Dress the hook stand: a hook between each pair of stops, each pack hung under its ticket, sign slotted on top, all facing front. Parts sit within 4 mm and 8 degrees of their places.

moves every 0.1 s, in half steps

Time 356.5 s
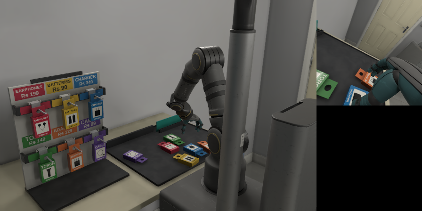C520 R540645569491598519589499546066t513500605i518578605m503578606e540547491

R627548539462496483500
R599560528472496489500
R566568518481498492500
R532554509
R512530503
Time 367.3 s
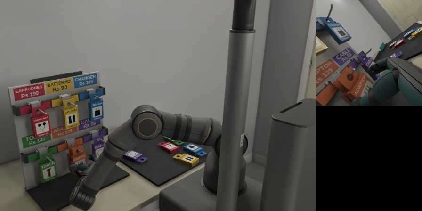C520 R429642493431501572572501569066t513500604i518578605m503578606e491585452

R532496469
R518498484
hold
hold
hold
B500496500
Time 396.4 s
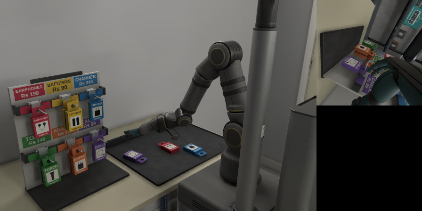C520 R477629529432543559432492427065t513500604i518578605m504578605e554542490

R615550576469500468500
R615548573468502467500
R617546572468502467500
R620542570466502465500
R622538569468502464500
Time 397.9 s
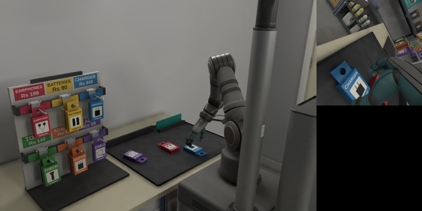C520 R543658562486598516425500434065t513500604i518578605m504578605e558558518

hold
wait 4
R498500501
hold
R498500501499500498500
hold
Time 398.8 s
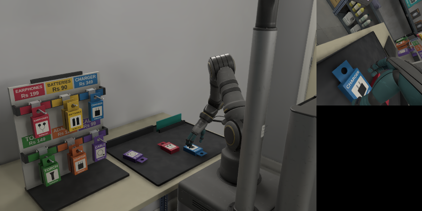C520 R543658562486598516425500434065t513500604i518578605m504578605e558558518

hold
hold
R499514498
R499530498501498502500
R499544498
R499546498
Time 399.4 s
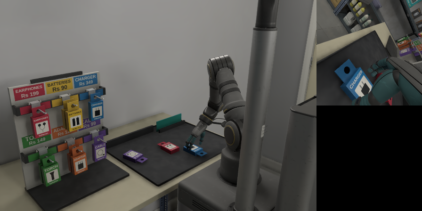C520 R543662562486598516426500433065t513500604i518578605m504578605e557560520

R500534500
R500518500
hold
hold
hold
Rt500506500i500493500m500495500
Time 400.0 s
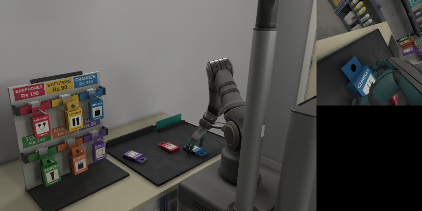C520 R543666562486598516426500433065t513500604i518578605m504578605e557563522

hold
Ri500494500m500495500
Rt500505500i500494500m500495500
Rt500501500i500499500m500495500
Rm500495500
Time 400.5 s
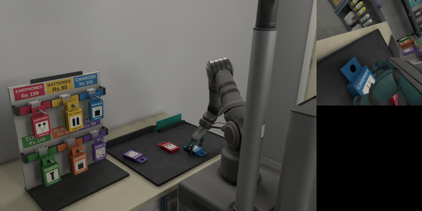C520 R543666562486598516426500433053t513505604i518571605m504571605e557563522

Rt500506500i500497500m499500500
Rt500512500i500493500m500499500
Rt500517499i500490500m500497499
Rt501515499
R500484500t501515499i499490499m500494499
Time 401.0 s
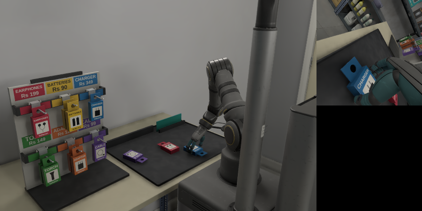C520 R543666562486598516426500433051t513507604i518570605m504571605e557563522

R499456498
R486432495496508505500
R469422488493518510500
R450426480488528517500
R436436475486536521500
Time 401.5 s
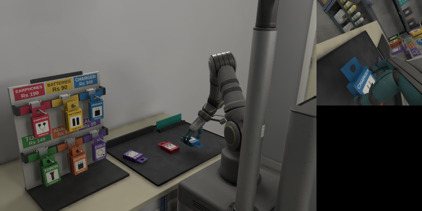C520 R537653560482597514419493441051t513507605i517570605m503570605e558556516

R427446473482540523500
R424452472482542526500
R422454473482540526500
R422454473482540526500
R420454473480540527500
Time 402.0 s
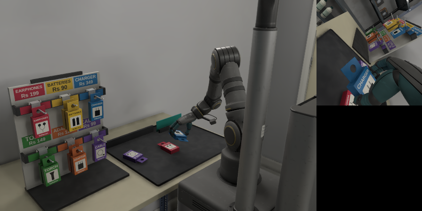C520 R521643554468594509409472469051t513507605i517570605m503570605e559550508

R421456475480540527500
R422458476480540527500
R423458478480540527500
R423460478480538527500
R423460478480538527500
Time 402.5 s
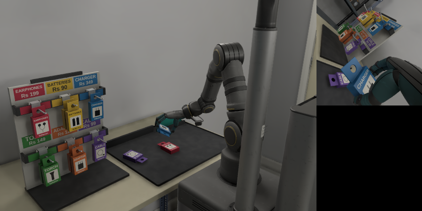C520 R504634549452588507412452500051t513507605i517570605m503570605e559545501

R426462478480538527500
R427462480480538527500
R428462481479538528500
R430464480479538528500
R432464479479538528500
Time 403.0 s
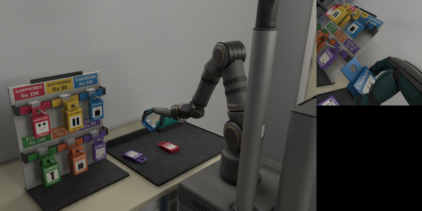C520 R488626544438578510427439531051t513507605i517570605m503570605e558543494

R434464479479538528500
R437464480479538528500
R442464479477536530500
R446466478477536530500
R452466476478536531500
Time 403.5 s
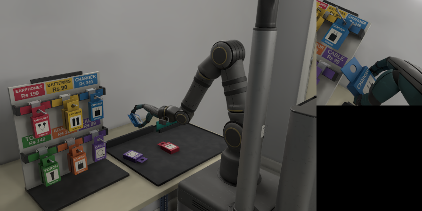C520 R475619540427566516452433557051t513507605i517570605m503570605e556542489

R455466474478536531500
R463468470477536530500
R468468467477536530500
R477470462477536530500
R482472459478536531500
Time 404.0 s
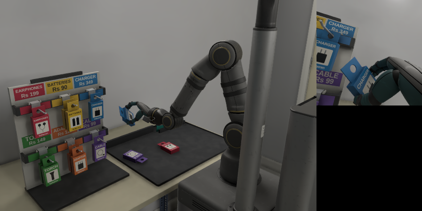C520 R468612533419553526483437576051t513507605i517570605m503570605e553541485

R488472457478536531500
R491472454478536531500
R494474452478536531500
R494476452478534531500
R494478452478534531500
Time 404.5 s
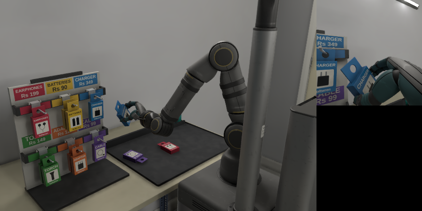C520 R466606523417539540517450585051t513507605i517570605m503570605e550541481

R493478450478534531500
R491478449477534532500
R488478451477534532500
R484482452477534532500
R479482453478534531500
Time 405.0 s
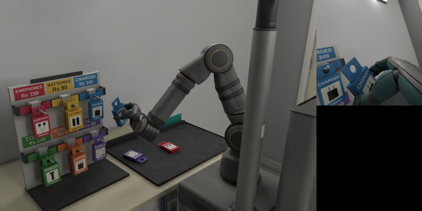C520 R463601513421528554547471583051t513507605i517570605m503570605e545543479

R475484454478534531500
R473484455478534531500t500515499m500496500
R470484460478536531500
R463486478480530527500
R450492507486524521500
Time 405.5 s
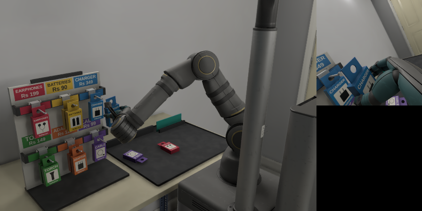C520 R457598505431522569570495572051t512507605i517570605m503571605e534549479

R454496525492514513500
R468500524
hold
R498498504
hold
hold
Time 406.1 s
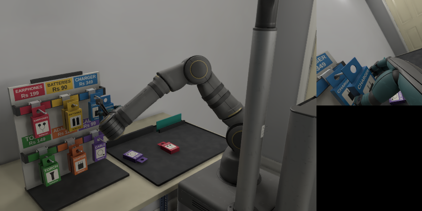C520 R452598508433520571573500569051t512507605i517570605m503571605e529553480

hold
hold
R502500503
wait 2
R495496514498500501500
R487496522497500502500
R478498531
R472504536
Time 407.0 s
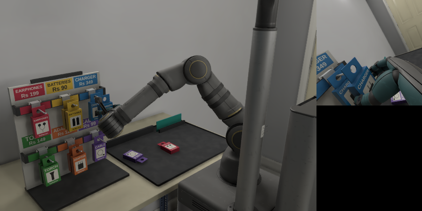C520 R450597511433520571573501569051t512507605i517570605m503571605e528553481

R470508537
R470508537
R479508526
R489508516t502515499m500495499
R498506504500498500500
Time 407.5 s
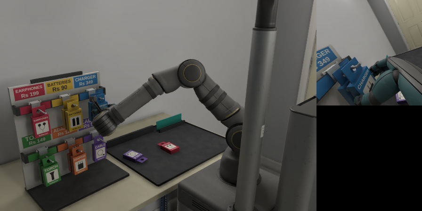C520 R445599517433521571573501568051t512507605i517570605m503571605e525556483

R501502502
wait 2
Rt501511500i500493500m500497500
Rt500504500i500498500m500499500
Rt500499500i500501500m500501500
Rt500499500i500501500m500501500
Rt500498500i500502500m500502500
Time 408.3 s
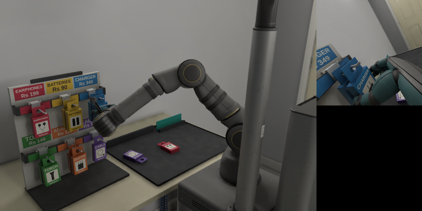C520 R445600517432521571572501569055t513505605i518572605m503572605e525556483

Rt500498500i500502500m500503500
Rt500495500i500506500m500506500
hold
Rt500497500
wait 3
R521498482
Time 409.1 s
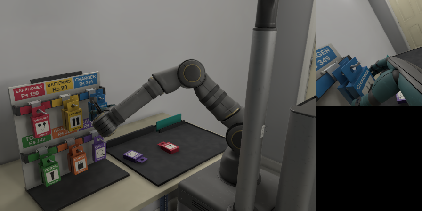C520 R445600517432521571572501569065t512500605i518578605m503578605e525556483

R542500466496500498500
R563510467491498492500
R570522490484496482500
R570538523477494472500
R563550547472492466500
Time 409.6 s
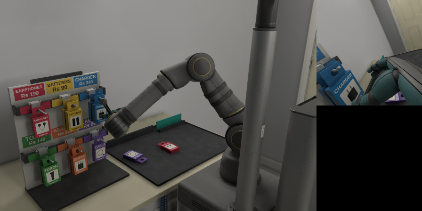C520 R456603513433531567571501571065t512500605i518578605m503578605e533550482

R558560564468492461500
R557568572467492462500
R554574575467492462500
R551578577467492462500
R546584578467492462500
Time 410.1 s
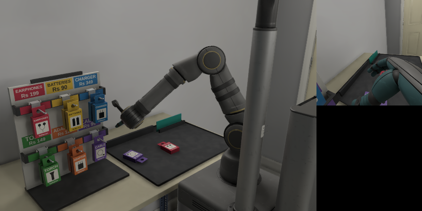C520 R467618527441561553566499575065t512500605i518578605m503578605e541546486

R542590579465492464500
R535600579465492464500
R526606578465492464500e480538570
R513614570467492462500
R500618560471492464500
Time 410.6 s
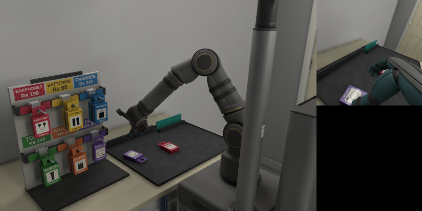C520 R474640542459585532562500579065t512500605i518578605m503578605e539551498

R493612540480492473500
R492598523487494482500
R497564510
R500532503
hold
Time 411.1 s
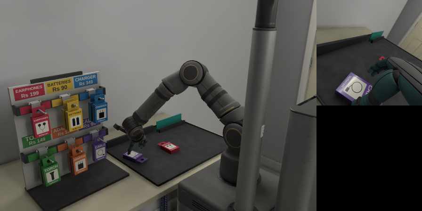C520 R474658547470593521559500581065t512500605i518578605m503578605e532562507

hold
R500500500
hold
R497508500
R494520499
R494534499502502499500
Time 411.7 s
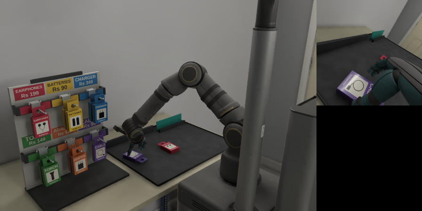C520 R473660546470593522559500581065t512500605i518578605m503578605e531563507

R494544499
R498540501
hold
hold
hold
hold
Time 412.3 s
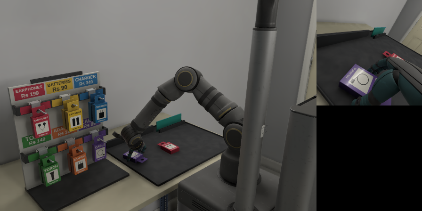C520 R472666546470593523560499580065t512500605i518578605m503578605e527568508

R500500500t500504500i500495500m500495500
hold
Rt500504500i500495500m500495500
Rt500504500i500495500m500495500
Rt500504500i500495500m500495500
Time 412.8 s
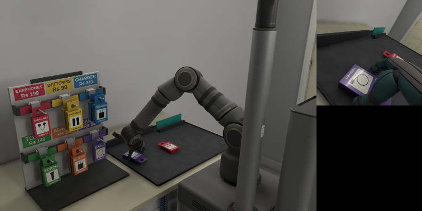C520 R472666546470593523560499580055t513504605i517571605m503572605e527568508

Rt500504500i500495500m500495500
Rt500499500i500499500m500499500
Rt500505500i500497500m500499500
Rt501511500i500494500m500497500
Rt501516499i500491499m500496499
R501484502
R503458500i500490499m500494499
R503432498503494498500t500514499
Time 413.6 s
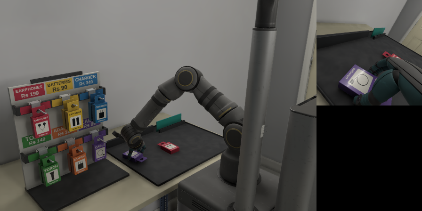C520 R472664546470593522560500580051t513506605i518569605m503570605e528567507

R505422494510484493500
R507426490515472486500
R508438487518466481500
R508450484520462480500
R506460481522462479500
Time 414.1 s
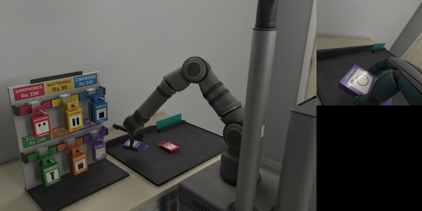C520 R474650544474593527544487589051t512506605i518569605m503570605e533557502

R505466476522462479500
R502472473522462479500
R501474472522462476500
R500478470522462476500
R498480471522462476500
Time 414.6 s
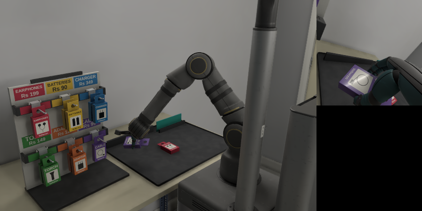C520 R474644539481592535514467593051t512506605i518569605m503570605e535553496

R499482468522462479500
R499484468523462478500
R499486468523462478500
R498488467523462478500
R496488468523462478500
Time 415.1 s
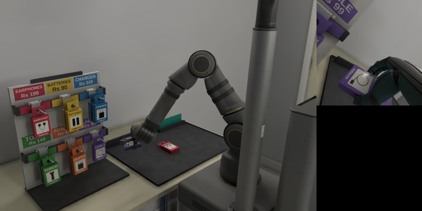C520 R474641532485588545482452586051t512506605i518569605m503570605e537550492

R495488466523464478500
R495490466523464478500
R495492466523464478500
R495494466523462478500
R495494466524462479500
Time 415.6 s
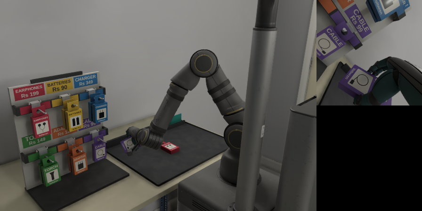C520 R473639526485582556453444569051t512506605i518569605m503570605e537549489

R495496466524462479500
R494498465524464479500
R492498466524464479500
R490500467524464479500t502514499
R490500467524462479500
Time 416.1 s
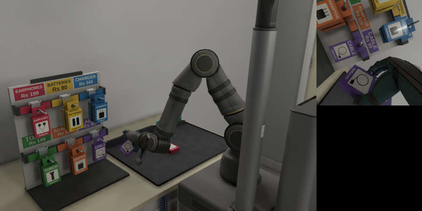C520 R471638518481573565429443543051t513506605i518569605m503570605e537548486

R489502468524462479500
R489502468524462479500
R487504470526464478500
R486504471527464480500
R482506473527464480500
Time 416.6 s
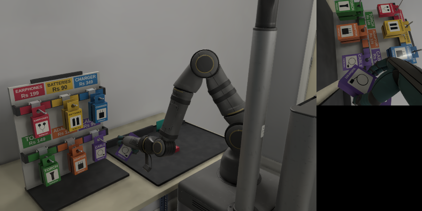C520 R468638512473564572414451512051t514506605i518569605m503570605e536548485

R481506474527464482500
R480506477527464482500t499514499
R480508480527462482500
R481508484527462482500
R483508488527462482500
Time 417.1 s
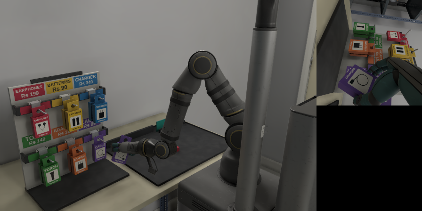C520 R463640507461554575409463479051t513506605i518569605m503570605e535549485

R484506489527464482500
R484506489528464481500
R486508491530464483500
R486508491530464483500
R485510494528464484500
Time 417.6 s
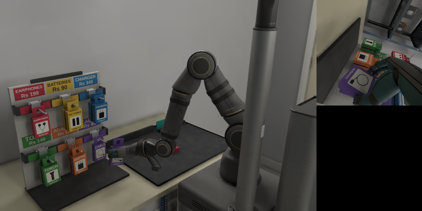C520 R460641504448544573415482450051t513506605i518569605m503570605e535549486

R485508496528464484500
R477508510525468486500
R463508528520476490500
R460506537511486494500
R472504529
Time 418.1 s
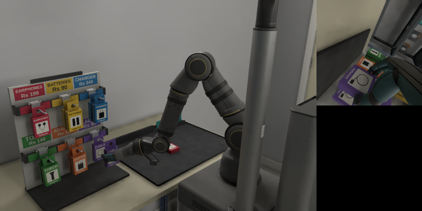C520 R453643507437537568426499432051t513506605i518569605m503570605e533551489

hold
hold
R500498503500500500500
hold
hold
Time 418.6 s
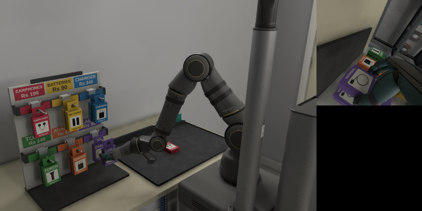C520 R452643508437537568427500432051t513506605i518569605m503570605e533552489

R493498510500498497500
R483500518
R474502529499498496500e496510518
R471506534e491516522
R469506536e488518524
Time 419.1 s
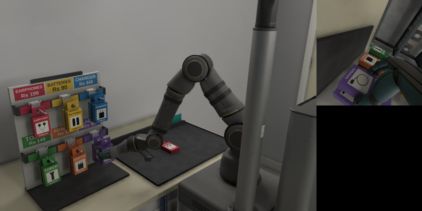C520 R448643512437539567428502431051t513506605i518569605m503570605e532553492

R471506534
R478508524
R488508514
hold
R501502502
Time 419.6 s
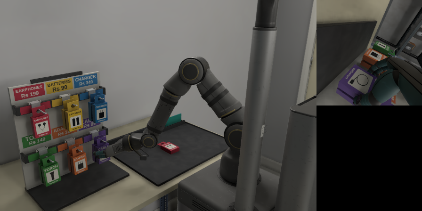C520 R444645516437539567428502431051t513506605i518569605m503570605e530556494

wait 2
Rt500507500i500495500m500498500
Rt499500500i500499500m500499500
Rt500499500i500501500m500501500
Rt500499500i500502500m500502500
Rt500499500i500503500m500503500
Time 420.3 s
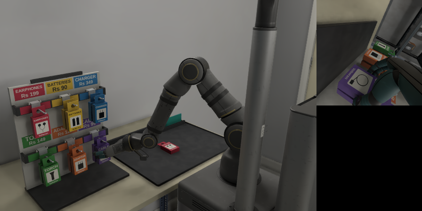C520 R444645516437539567428502431055t513504604i518571605m503571605e530556494

Rt500498500i500503500m500503500
Rt500495500i500507500m500506500
Rt500497500
Ri500504500
hold
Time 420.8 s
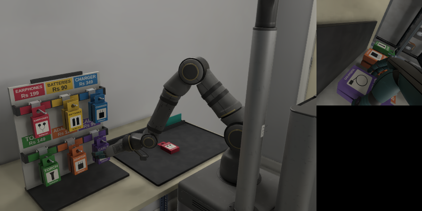C520 R444645516437539567428502431065t513500605i518578605m503577605e530556494

hold
hold
R520498483
R542498469
R567502472493498498500
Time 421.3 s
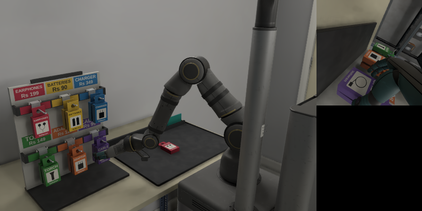C520 R446645514437539567428502431065t513500605i518578605m503578605e531555493

R585508496485498494500
R593514537476496488500
R596520571472496483500
R595522593468496481500
R593522603469498478500
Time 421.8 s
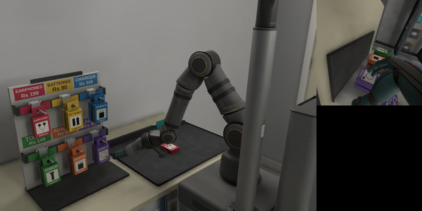C520 R464648521439553559430497429065t513500605i518578605m503578605e540551498

R592520606468500477500
R592518606468500474500
R594514605470502473500
R595510603468502471500
R596506601469502468500
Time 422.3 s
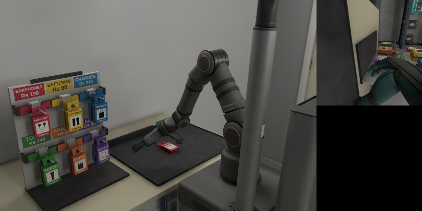C520 R484652542450574544428493431065t513500605i518578605m503578605e548551506

R596502601468502467500
R595498596468504464500
R593494593468504461500
R587492585468504461500
R581496577471504462500
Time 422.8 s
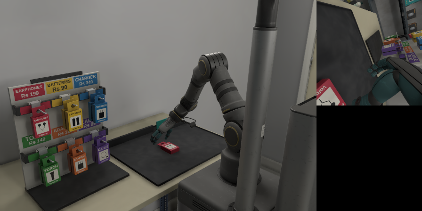C520 R503652561471592526426496433065t513500605i518578605m503578605e548556513

R562520559477504470500
R542544539486504478500
R522544519492502489500
hold
hold
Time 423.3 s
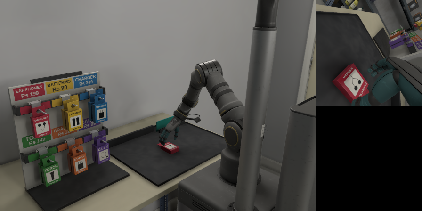C520 R513658569486598516424500435065t513500605i518578605m503578605e546565520

hold
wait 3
R497500500
hold
hold
R500514500
